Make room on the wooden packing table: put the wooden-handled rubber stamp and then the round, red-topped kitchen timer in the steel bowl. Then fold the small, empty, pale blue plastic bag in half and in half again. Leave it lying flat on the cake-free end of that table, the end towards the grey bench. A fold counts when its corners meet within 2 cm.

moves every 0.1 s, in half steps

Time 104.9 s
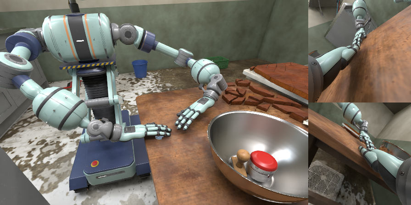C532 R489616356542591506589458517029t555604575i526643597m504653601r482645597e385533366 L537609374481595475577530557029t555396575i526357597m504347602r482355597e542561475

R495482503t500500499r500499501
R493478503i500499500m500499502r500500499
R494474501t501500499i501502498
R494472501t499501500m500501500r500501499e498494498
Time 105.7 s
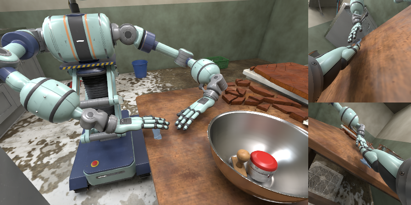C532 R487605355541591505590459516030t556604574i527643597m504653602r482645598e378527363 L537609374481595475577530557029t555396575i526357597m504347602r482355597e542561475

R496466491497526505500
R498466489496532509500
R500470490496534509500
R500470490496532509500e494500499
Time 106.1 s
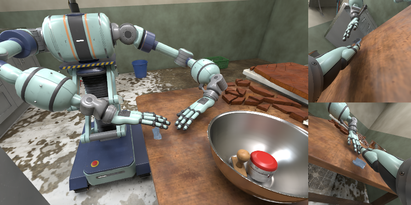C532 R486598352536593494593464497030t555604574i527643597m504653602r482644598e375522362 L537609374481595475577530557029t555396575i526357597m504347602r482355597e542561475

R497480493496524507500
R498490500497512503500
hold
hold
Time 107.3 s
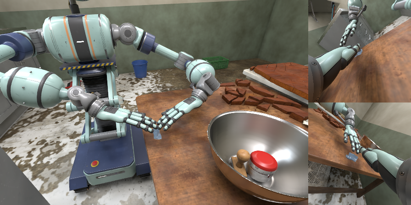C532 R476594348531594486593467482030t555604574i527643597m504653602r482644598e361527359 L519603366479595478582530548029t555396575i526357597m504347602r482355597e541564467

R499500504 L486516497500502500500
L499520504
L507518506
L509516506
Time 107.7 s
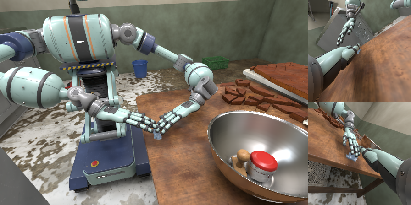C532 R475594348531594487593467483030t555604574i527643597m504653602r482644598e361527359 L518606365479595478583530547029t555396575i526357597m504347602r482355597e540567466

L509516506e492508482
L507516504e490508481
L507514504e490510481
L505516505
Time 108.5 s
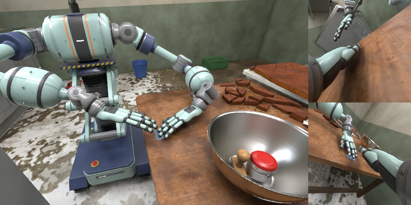C532 R476594348531594487593467483030t555604574i527643597m504653602r482644598e361527359 L520612366478595478583530547030t555396575i527356596m504346601r482355597e538568466

hold
L506502508500498500500
L514502511500496500500m500501502
L521502515500492498500
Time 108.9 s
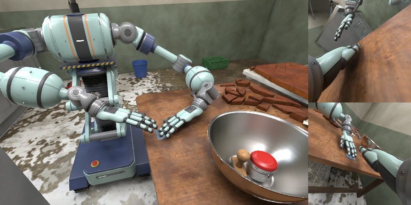C532 R476594348531594487593467483030t555604574i527643597m504653602r482644598e361527359 L522613367478595477582531548031t555396575i526356596m504346601r482355597e539568467

L523502518500490498500i501502502
L523500518500490498500
L521500517500492498500i501503503m500503503
L514502511i500503503m500503503
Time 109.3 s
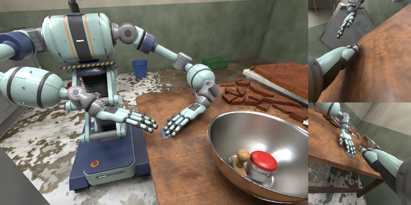C532 R476594348531594487593467483030t555604574i527643597m504653602r482644598e361527359 L526613369480595476579530554031t555396575i527356595m505345601r482355597e540566471

hold
Li500502503m500503503
L499502504i500503504
R501502506
R507514514500502502500 Lm500503504
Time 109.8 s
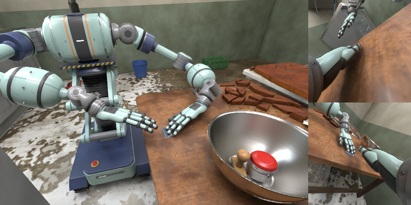C532 R476594348531594486593467482030t555604574i527643597m504653602r482644598e361527359 L527612370480595475578531554030t555396575i527356596m504346601r482355597e540566471

R515528526
R524542536500504500500e520574511
R527548541e523588516
R524548538500504500500
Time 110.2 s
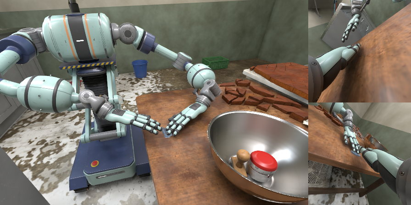C532 R480603355530594486592467480030t555604574i527643597m504653602r482644598e364540361 L527612370480595475578531554030t555396575i527356596m505346602r482355597e540566471

R520538529 Li500503504
R511528517500502500500
R504522509
R500520502
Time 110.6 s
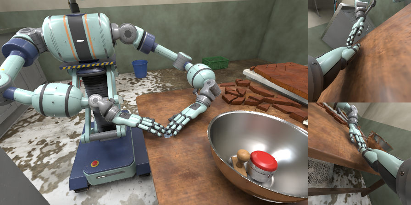C532 R483609358530594486592467479030t555604574i527643597m504653602r482644598e367548363 L527612370480595475578531554030t555396575i527356597m505347602r482355597e540566471

R500518502e502524509 Li500503503
R500518502e500528510 Li500502502
R498520502e502526509 Li500503503
R498520502
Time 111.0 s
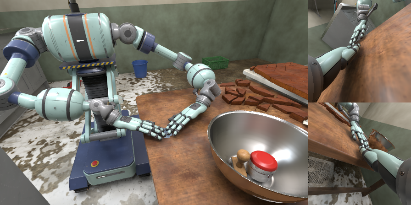C532 R483613358530594486592467479030t555604574i527644596m504654601r482644598e366554365 L527612370480595475578531554030t555396575i527356597m504347602r482355597e540566471

R500518502
hold
Rm500497504 Lm500503502
Ri499496505
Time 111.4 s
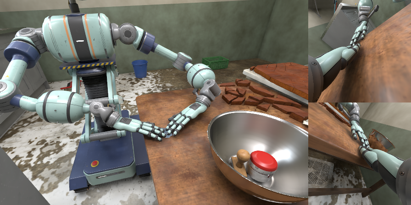C532 R483615358532594485591465479032t555604574i527646594m504656599r482645597e366556366 L527612370480595475578531554029t555396575i527357597m504347602r482355597e540566471

R497508503m500496505
Ri499495506m500496506
Rm500495506 Li500503502
R498506502i500494507
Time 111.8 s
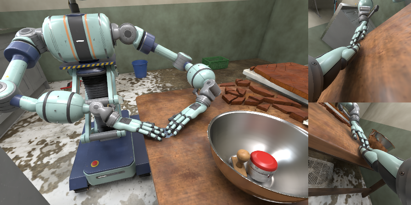C532 R483615358532593485591465479032t555604574i526646594m504656600r482645597e366556366 L527612370480595475578531554029t555396575i527357597m504347602r482355597e540566471

R498496502m501495506 Lm500502503
R497484503i500494507m501494506
R499474506m500495505 Li500503504m500502503
R500470510i500498502m500498502
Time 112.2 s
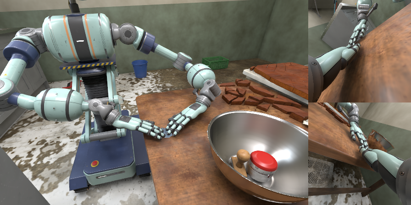C532 R483612358531594485592467479026t555604574i526640601m505650606r482645598e366553365 L527612370480595475578531554029t555396575i527357596m504347602r482355597e540566471

R498484516i500503497m500503497
R496506516i500504496m500504496
R497520512i500503496
R501522506
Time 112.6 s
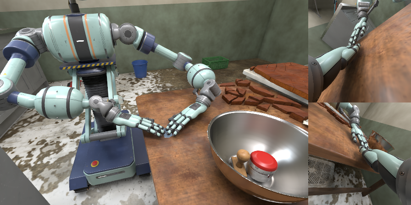C532 R482612361530594486592467479030t555604574i527643598m505653603r482645598e366554365 L527612370480595475578531554029t555396575i527357597m504347602r482355597e540566471

R501524504
R500522502
R498516502m500499501 Li500502503
R498512502i501498503m500497503
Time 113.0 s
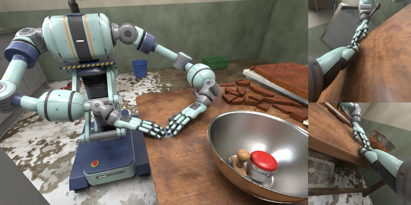C532 R483615361532594485592466479032t555604574i526646594m504656599r483645597e366557366 L527612370480595475578531554029t555396575i527357597m504347602r482355597e540566471

Ri501497504
Ri501496505m500496505
Ri501495506m500495506 Li500503503
hold
R498506502i501495507m500494506
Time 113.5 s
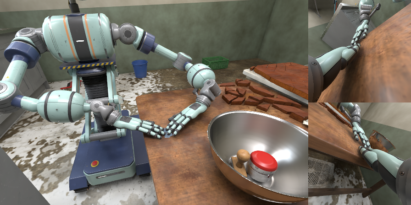C532 R483615361532593485591465479032t555604574i527646594m504655599r483645597e365557366 L527612370480595475578531554029t555396575i527357597m504347602r482355597e540566471

R498494502i501494507m500494507
R497482503
R499474506m500495505 Lm500502502
R498472510i500498502m500499501
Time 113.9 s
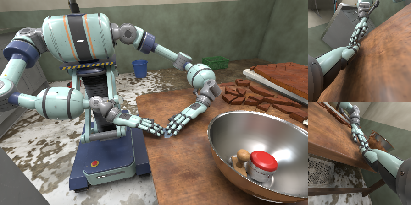C532 R483611361531594486592467479026t555604574i528640601m504649606r483645598e365554365 L527612370480595475578531554029t555396575i527357597m504347602r482355597e540566471

R499486514i499502498m500503497
R497504514i499503496m500504496
R499518512m500503497
R498522508i500502498
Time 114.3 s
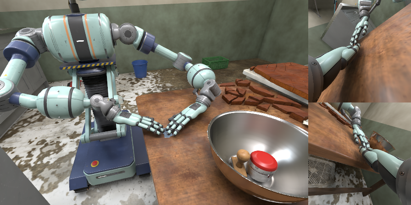C532 R482612363530594486592467479029t555604574i527643597m504653602r483645598e365555365 L527612370480595475578531554030t555396575i527357597m504347602r482355597e540566471

R499524504 Lm501501502
R500522502
R500516502
R498512502i500499501
